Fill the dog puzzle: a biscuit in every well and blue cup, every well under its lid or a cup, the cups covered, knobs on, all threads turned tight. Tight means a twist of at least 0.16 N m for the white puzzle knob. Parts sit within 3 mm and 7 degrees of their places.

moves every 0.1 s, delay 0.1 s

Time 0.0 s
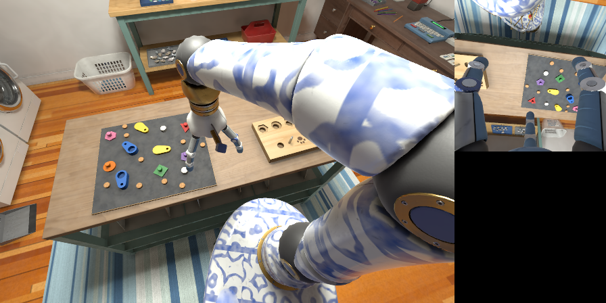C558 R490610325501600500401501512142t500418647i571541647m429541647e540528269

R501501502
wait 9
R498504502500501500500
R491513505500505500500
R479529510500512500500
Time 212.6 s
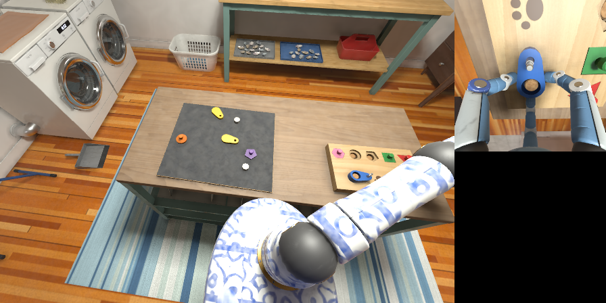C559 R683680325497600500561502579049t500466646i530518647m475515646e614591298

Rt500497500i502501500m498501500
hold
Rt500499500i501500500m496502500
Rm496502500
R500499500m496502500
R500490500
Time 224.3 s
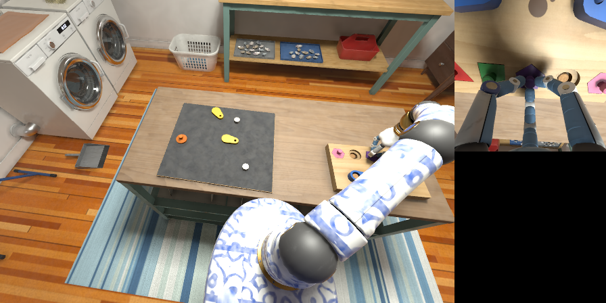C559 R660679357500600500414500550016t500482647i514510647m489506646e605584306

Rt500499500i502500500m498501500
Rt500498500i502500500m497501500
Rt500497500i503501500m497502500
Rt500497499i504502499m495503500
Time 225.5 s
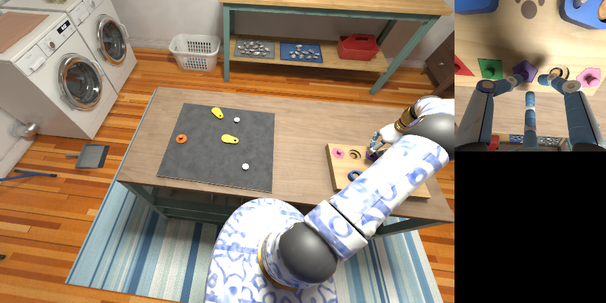C559 R652672358501600500414500550030t500477646i520512646m480511647e601574306

R447492506
R444496507
R443499507500499501500
R443501507
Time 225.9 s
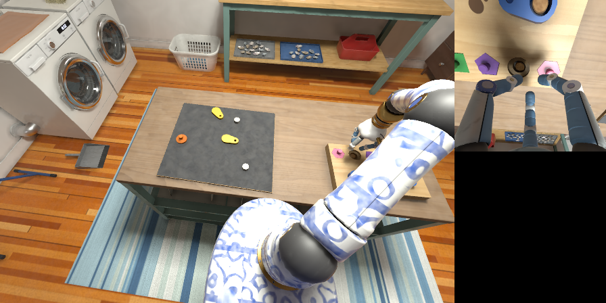C559 R632669360501600500414501550030t500477646i520512646m480511647e592564306

R444501507
R443502507499499501500
R444502506
R445502507
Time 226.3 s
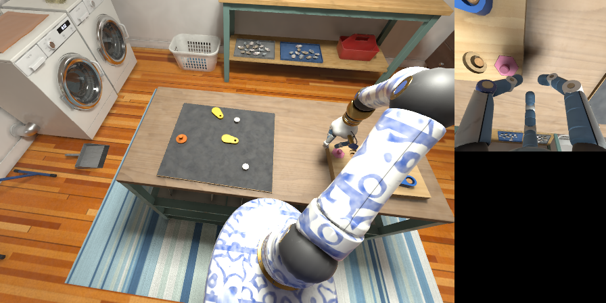C559 R605670364501600500413501549030t500477646i520512646m480511647e578554308

R444503507
R444503507500499501500
R444503506
R445503506
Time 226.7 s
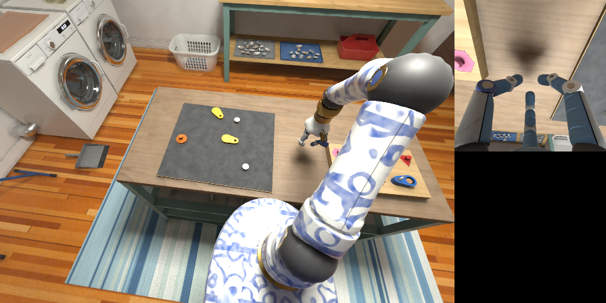C559 R580670366501600500413500549030t500477646i520512646m480511647e566551310

R444504507
R444504507
R444503507500499501500
R445503507
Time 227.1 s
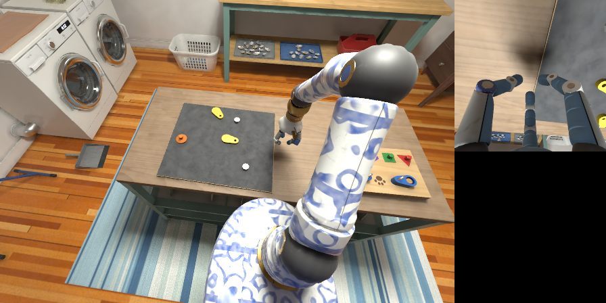C559 R559671369501600500413500548030t500477646i520512646m480511647e558550313

R444504507
R445504507500499500500
R445504507
R444504506
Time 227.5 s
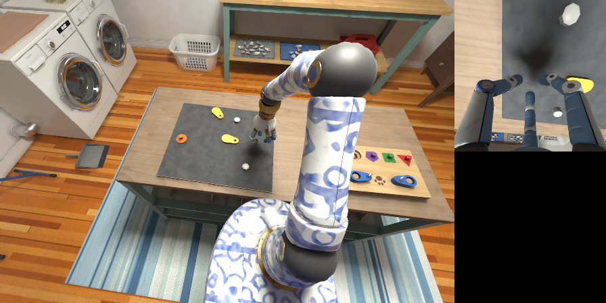C559 R532673373501600500412501547030t500477646i520512646m480511647e543552317

R444504506
R444504507500499501500e469508505
R444504507
R445504507
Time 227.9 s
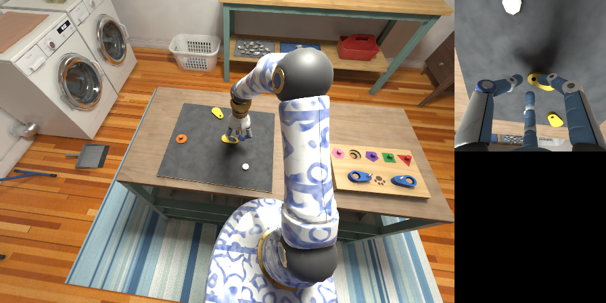C559 R510674375500600500411501547030t500477646i520512646m480511647e532555320

R445504507
R445504507
R444504507
R445504507501499501500
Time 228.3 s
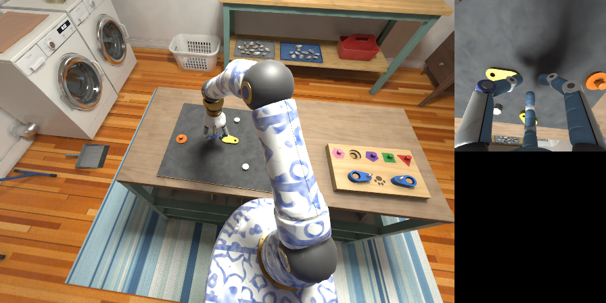C559 R483675379501600500412501547030t500477646i520512646m480511647e516565323

R445504506
R445504506
R445505507500499500500
R451504507
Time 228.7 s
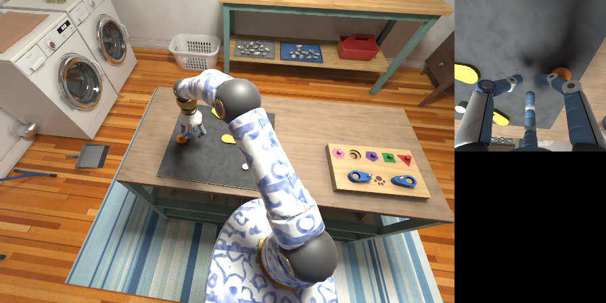C559 R459677382501600500411501545030t500477646i520512646m480511647e503578324

R460504506
R475503504
R489502502
hold
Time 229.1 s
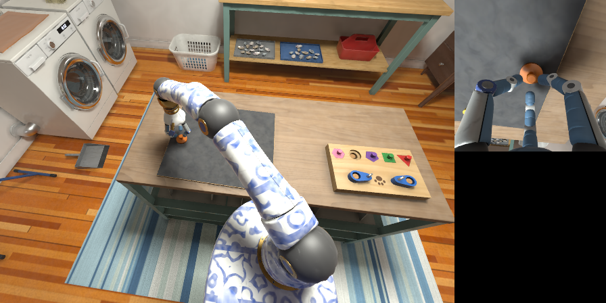C559 R447678383501600500411501545030t500477646i520512646m480511647e496588325

hold
R500506500500500501500
R500511500
R500514501
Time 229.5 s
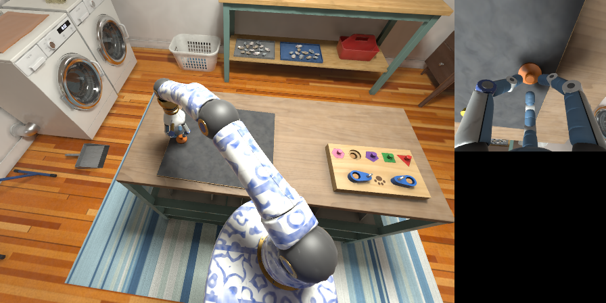C559 R447680383500600500411500545030t500477646i520512646m480511647e496589325

R501514500
R500511500
R500508500
hold
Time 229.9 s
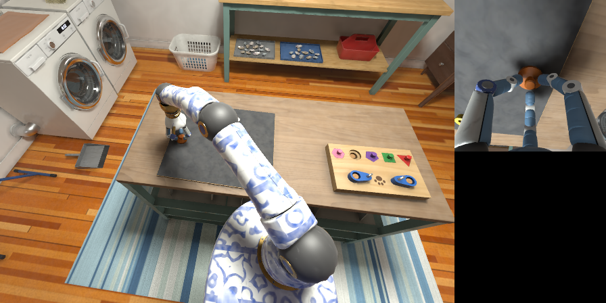C559 R447684383500600500411500545030t500477646i520512646m480511647e495592326

hold
hold
Rt500505500i496497500m505498500
hold
Rt500505500i496497500m505497500
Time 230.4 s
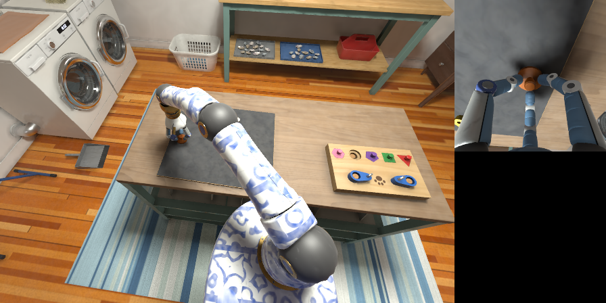C559 R447684383500600500411500545025t500480646i518511647m482510647e495592326

Rt500505500i496497500m505497500
Rt500505500i496498500m505497500
Rt500499500i498499500m505497500
Rt500503498i496498497m504497497
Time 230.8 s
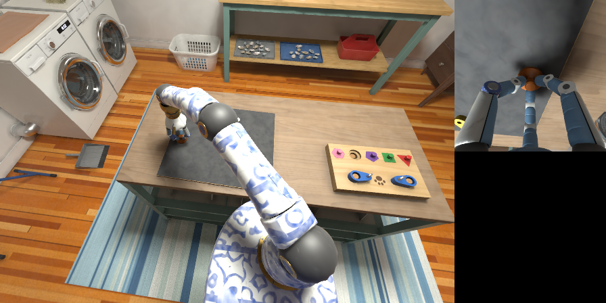C559 R447684383500600500411500545017t500484647i515509647m487508647e495592326

Rt500506497i492495496m508495495
Rt500509496i489494494m510495494
hold
R502496500
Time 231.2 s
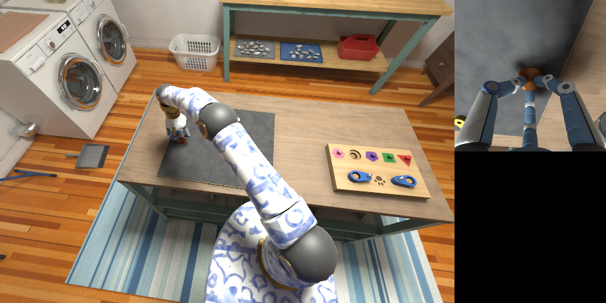C559 R447684383500600500411500545015t500484646i514508646m488507647e495592326

R505487499
R516481498
R532480496
R545484495
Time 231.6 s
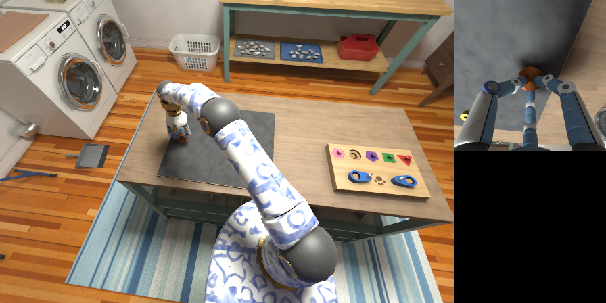C559 R452679383500600500411500545015t500484646i514508646m488507647e501581325

R552489494500499500500
R554493493
R555495493
R554496493
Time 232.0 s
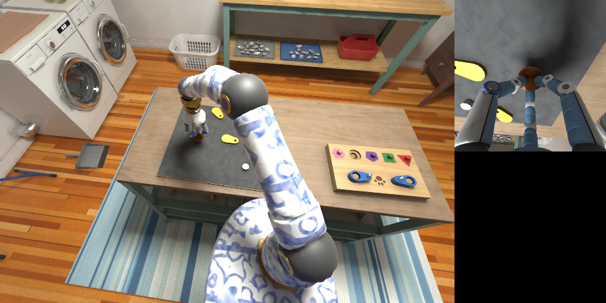C559 R474674380499600501410499544015t500484646i514508646m488507647e514566323

R555496493
R555497493
R555497493
R555498494i491493495m510495494
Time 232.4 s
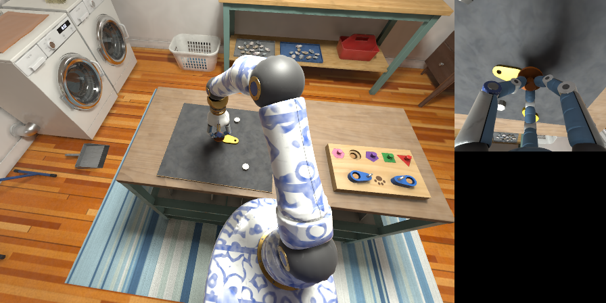C559 R498672377499600501410499544015t500484646i514508646m488507647e527557320

R555498494500499499500
R555498493
R554499493
R555499493
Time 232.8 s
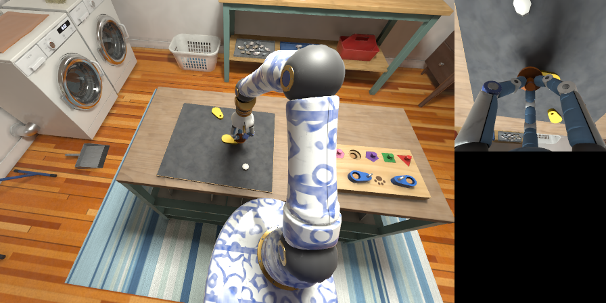C559 R519671374499600501410499544015t500484646i514507646m488507646e537552318

R555499494
R555499493
R555499493
R555499493
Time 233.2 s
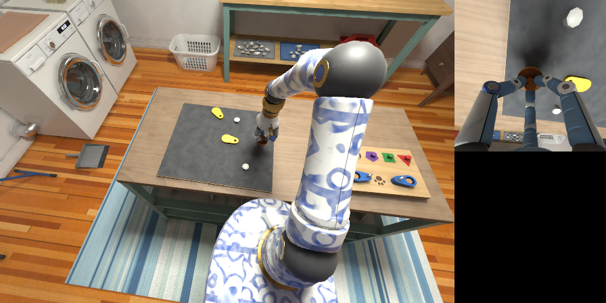C559 R546670371499600501410499544015t500484646i514507646m488507646e552549313

R555499493
R555499493500499499500
R555499493
R555500493m509494495
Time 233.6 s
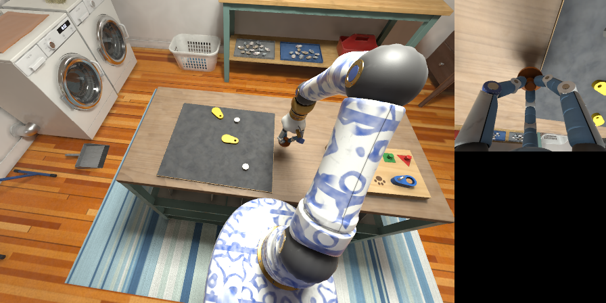C559 R567669368499600500410499543015t500484646i514507646m488507646e561549311

R555500493
R555499493
R554500493
R554501493
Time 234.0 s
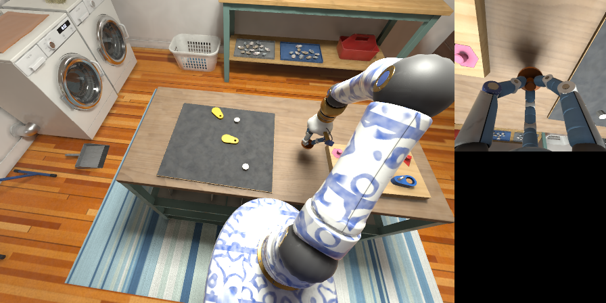C559 R594668365499600500410499543015t500484646i514507646m488507646e575552307

R554500493
R555500492e520511496
R555501492500499499500e521513497
R554502493
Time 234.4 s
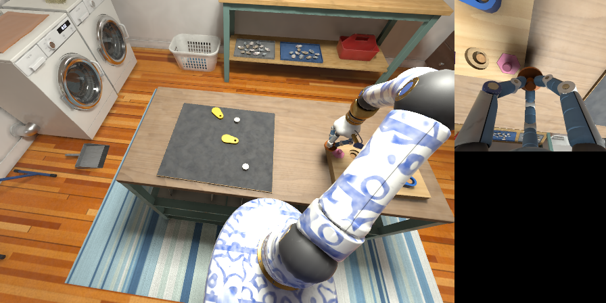C559 R614668362499600500410499543015t500484646i514507646m488507646e583556306

R554503493
R546507493
R534512495
R520511497
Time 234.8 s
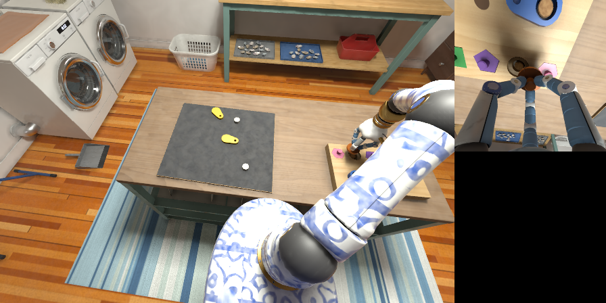C559 R637669359499600500409499542015t500484646i514507646m488507646e594565305

R509506499
hold
hold
Rm508495496
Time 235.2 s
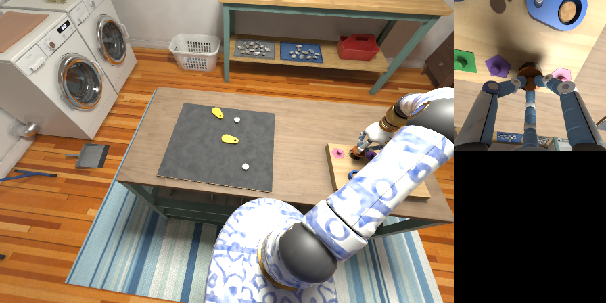C559 R642672358500600500409500542015t500484646i514507646m488507646e597568305

hold
R499502500
R499509500
R500516500
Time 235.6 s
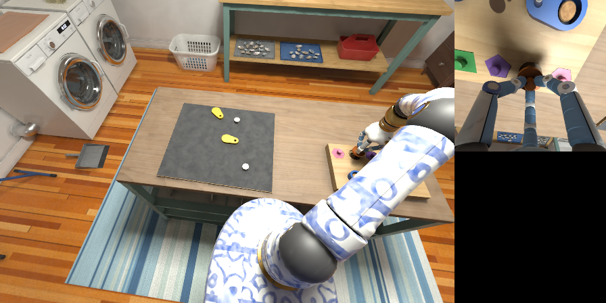C559 R642673358500600500409500542015t500484646i514507646m488507646e597569306

R500516500
R500511500
R500508500
R500507500
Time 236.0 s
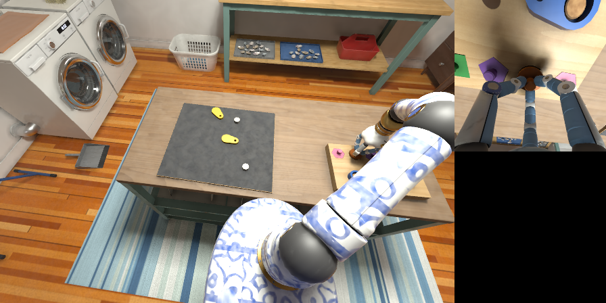C559 R642678358500600500409500542015t500484646i514507646m488507646e598572307

R500507500
R500506500
hold
hold
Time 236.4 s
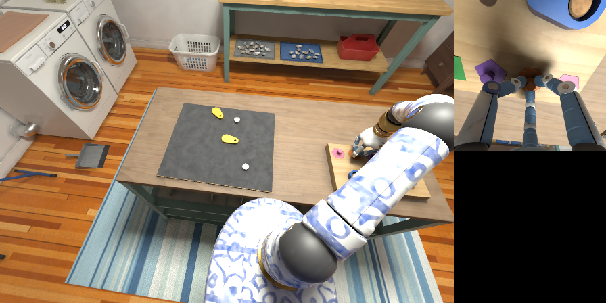C559 R642680358500600500409500542015t500484646i514508646m488507646e598573307

hold
Rt500504498i495497498m504497498
Rt500501500i499500500m501500500
Rt500499500i501500500m499501500
Rt500498500i502501500m499501500
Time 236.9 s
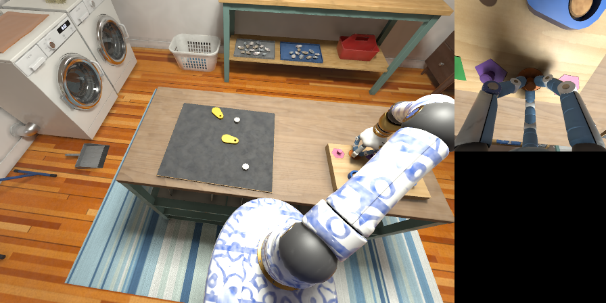C559 R642680358500600500409500542017t500483647i515508647m487507647e598573307

Rt500498499m498501499
Rt500497500i502501500m498501500
Rt500492500i507504500m492505500
Rt500487500i512507500m487507500
Rt500484500i515509500m484509500
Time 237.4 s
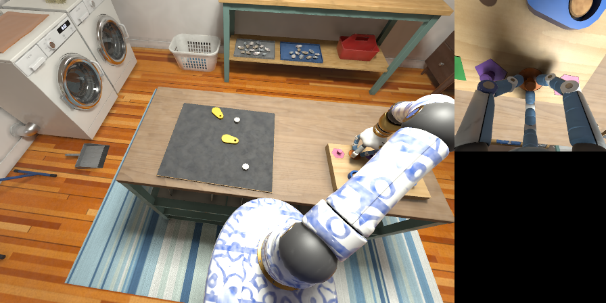C559 R642680358500600500409500542029t500476646i520511647m481511647e598573307

Rt500488500m488507500
Ri506504500
hold
hold
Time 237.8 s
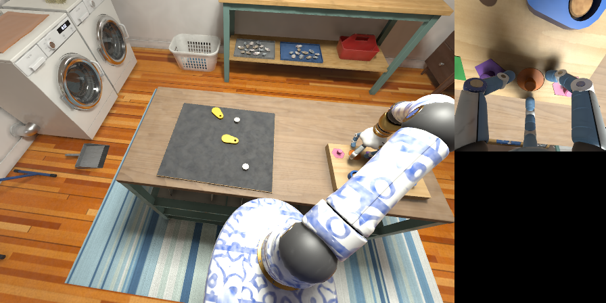C559 R642680358500600500409500542059t500462646i533519647m467519647e598573307

hold
R499496501
R497487502
R487483507500498501500
R473484515500496501500
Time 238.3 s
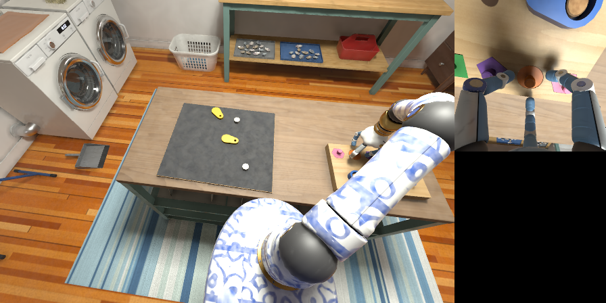C559 R641676359500600500409500542060t500462646i533519647m467519647e596570307

R462489522500495500500
R456495526499495500500
R455500527499494500500
R454501527500494500500
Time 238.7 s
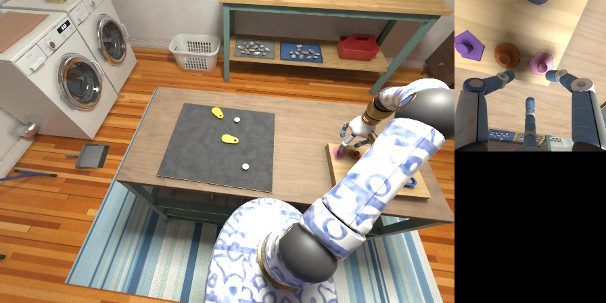C559 R627672367500600500407500536060t500462646i533519647m467519647e590566310

R453502527500494500500
R453503528500494500500
R454505528500494501500
R454505527500494501500
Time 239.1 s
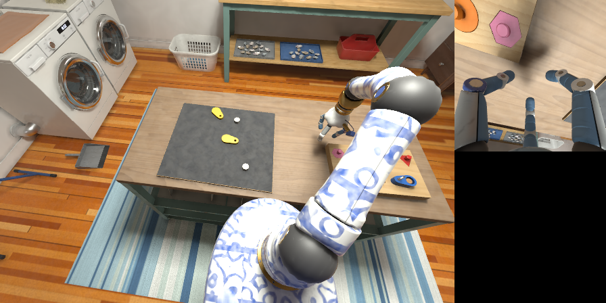C559 R607673379500600500404500527060t500462646i533519647m467519647e581566317

R455504527501494500500
R454505527501494500500
R454505528500494500500
R454505528500494500500
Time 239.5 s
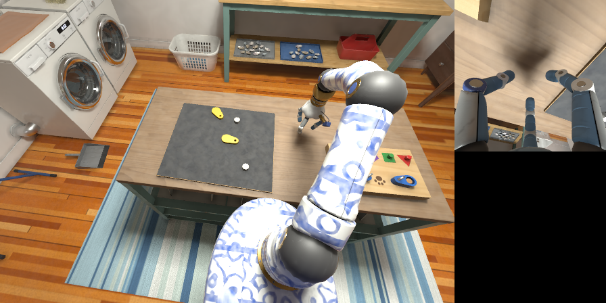C559 R587674391500600500402500518060t500462646i533519647m467519647e572569324

R454505528501493500500
R454505527501493500500
R454506527501494500500
R454506527500494500500
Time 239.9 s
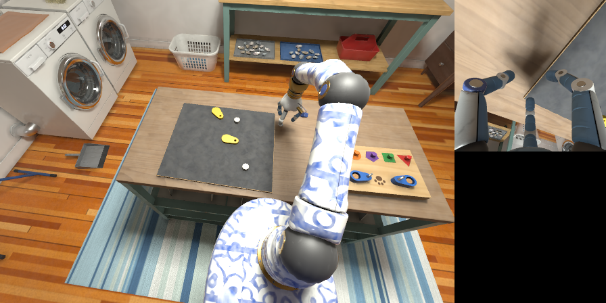C559 R564676405500600500400500507060t500462646i533519647m467519647e559578334

R455506528500494500500
R455506528501494501500
R460505524501495501500
R468504519501496500500
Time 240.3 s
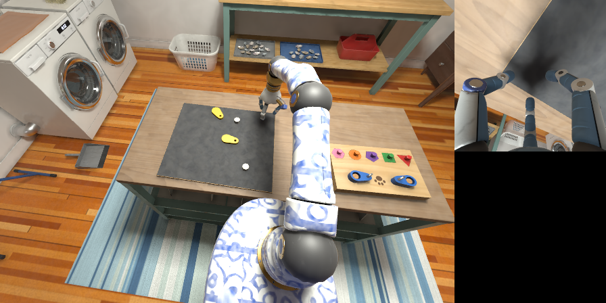C559 R545678417500600499400500498060t500462646i533519647m467519647e548593340

R480504513501497500500
R491503506
hold
hold
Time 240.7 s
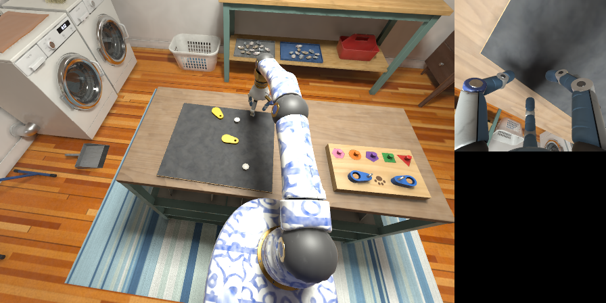C559 R537679421500600500400500495060t500462646i533519647m467519647e543600342

hold
B500502500
B500509500
B500519500
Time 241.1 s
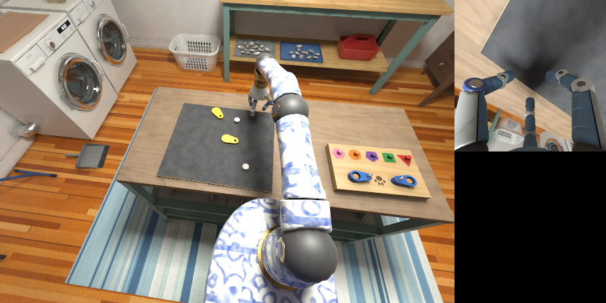C559 R537679421500600500400500495060t500462646i533519647m467519647e543600342

B500529500
B500537500
B500544499
B500548499
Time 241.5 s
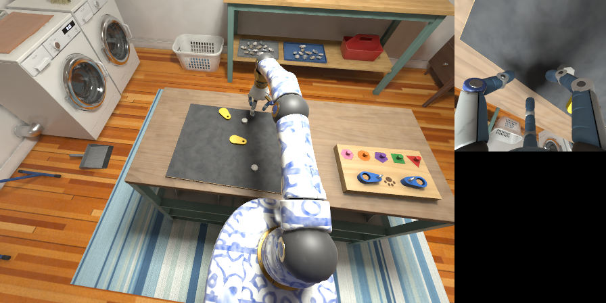C559 R537679421500600500400500495060t500462646i533519647m467519647e541600342

B500550500
B500550500
B500547500
B500542500
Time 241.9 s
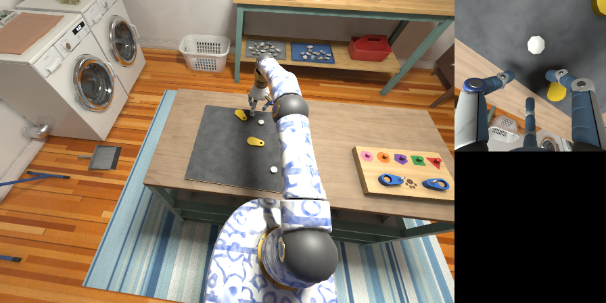C559 R537679421500600500400500495060t500462646i533519647m467519647e541600342

B500536500
B500527499
B500518499
hold
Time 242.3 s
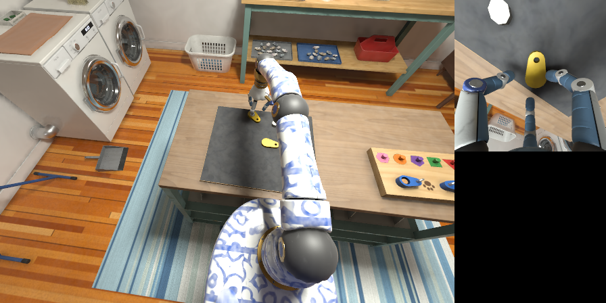C559 R537679421500600500400500495060t500462646i533519647m467519647e544600342

hold
hold
hold
hold
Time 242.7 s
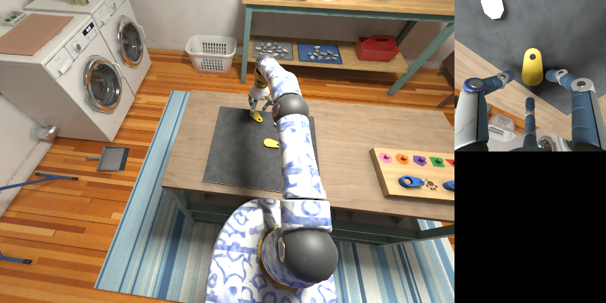C559 R537679421500600500400500495060t500462646i533519647m467519647e543600342

hold
R498510500
R495519500
R496520501
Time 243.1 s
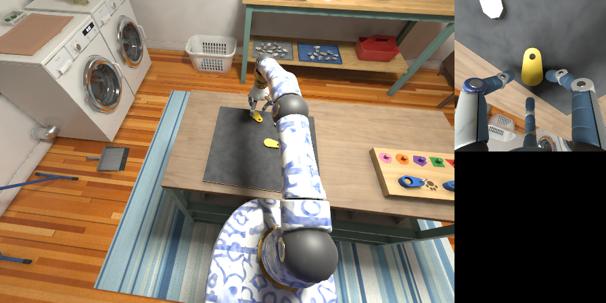C559 R537681421500600500400500495060t500462646i533519647m467519647e543601342

R499516500
R500511500
R500508500
hold
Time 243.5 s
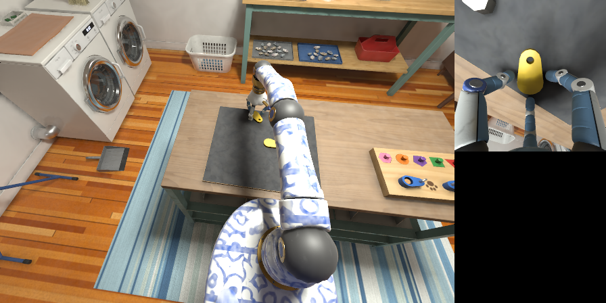C559 R536688421500600500400500495060t500462646i533519647m467519647e542606343

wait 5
R499502500
hold
hold
R500501501
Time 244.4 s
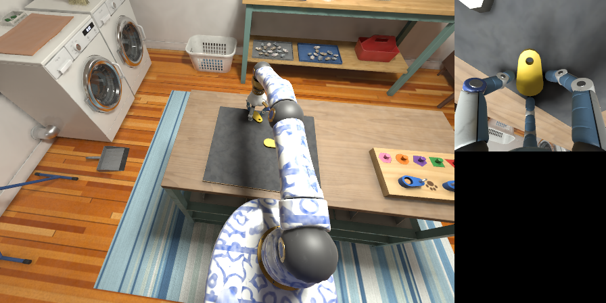C559 R536688421500600500400500495060t500462646i533518646m467519647e542606343

Rt500502500i498499500m502499500
Rt500504500i496498500m504498500
Rt500504500i496498500
Rt500504500i496498500m504498500
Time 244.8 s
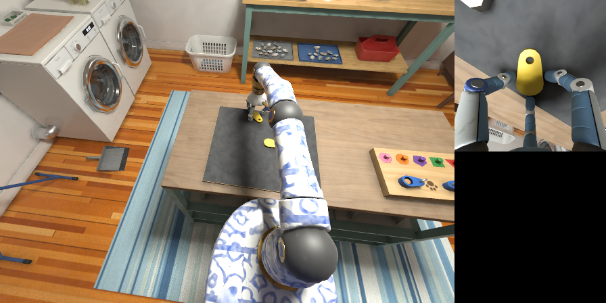C559 R536688421500600500400500495053t500465646i530517646m470517647e542606343

Rt500504500i496498500m504498500
Rt500504500i496498500m504498500
Rt500499500i499500500m504497500
Rm504497500
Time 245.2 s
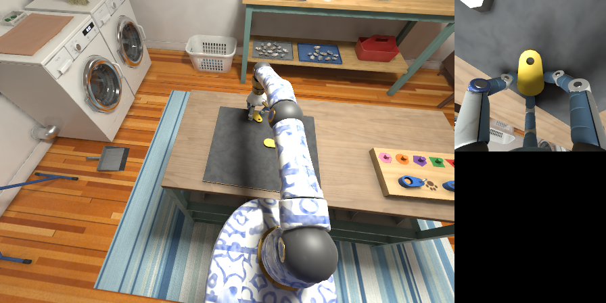C559 R536688421500600500400500495047t500468647i529517647m474515647e542606343

R500502500t500501500i499499500m501500500
Rt500511497i487492495m511494495
Rt500521493i476486489m522487488
Rt500526489i468482482m529483482
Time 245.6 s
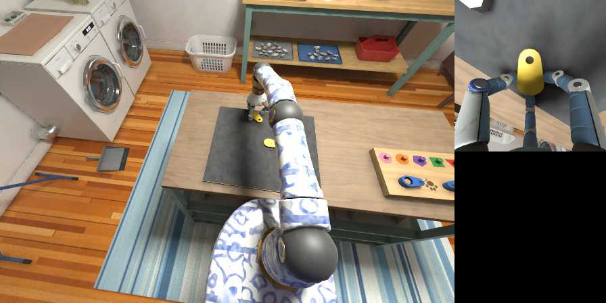C559 R536688421500600500400500495044t500469646i527516646m477513646e542606343

R500499500i470482483m528484483
R500491500m527485484
R502481499
R510471493500504500500i470481483
